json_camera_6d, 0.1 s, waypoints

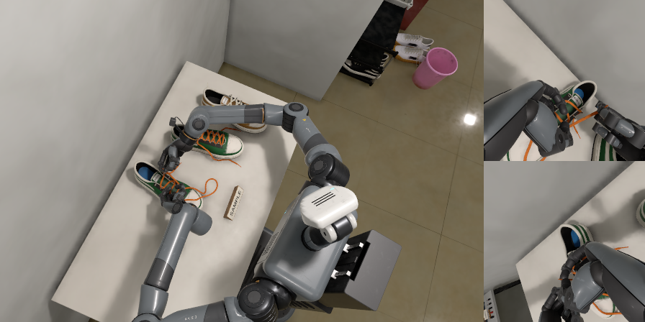R -273 40 1320, -28 93 -23, -56 3 83, 0, tips 17 40 107, 24 50 108, 6 45 63, -14 43 56. L -244 93 1343, -4 -69 72, 84 -42 -35, 4, tips 17 -32 108, 25 -60 109, 6 -44 75, -13 -40 66. Base. Camera 1452, 11 -34 -93
{"right": {"position": [-0.273, 0.040, 1.320], "rotation": [-0.778, -0.356, -0.518, -0.564, 0.033, 0.825], "gripper": 0.000, "thumb": [0.017, 0.040, 0.107], "index": [0.024, 0.050, 0.108], "middle": [0.006, 0.045, 0.063], "ring": [-0.014, 0.043, 0.056]}, "left": {"position": [-0.244, 0.093, 1.343], "rotation": [-0.545, -0.588, -0.597, 0.837, -0.420, -0.350], "gripper": 0.004, "thumb": [0.017, -0.032, 0.108], "index": [0.025, -0.060, 0.109], "middle": [0.006, -0.044, 0.075], "ring": [-0.013, -0.040, 0.066]}, "base": [0.000, 0.000, 0.000]}

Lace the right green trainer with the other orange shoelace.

{"right": {"position": [-0.273, 0.040, 1.320], "rotation": [-0.783, -0.360, -0.506, -0.553, 0.033, 0.832], "gripper": 0.000, "thumb": [0.018, 0.044, 0.105], "index": [0.024, 0.045, 0.106], "middle": [0.006, 0.045, 0.063], "ring": [-0.013, 0.043, 0.056]}, "left": {"position": [-0.249, 0.085, 1.340], "rotation": [-0.680, -0.390, -0.621, 0.721, -0.506, -0.473], "gripper": 0.003, "thumb": [0.018, -0.032, 0.108], "index": [0.025, -0.061, 0.109], "middle": [0.006, -0.044, 0.075], "ring": [-0.013, -0.040, 0.066]}, "base": [0.000, 0.000, -0.001]}
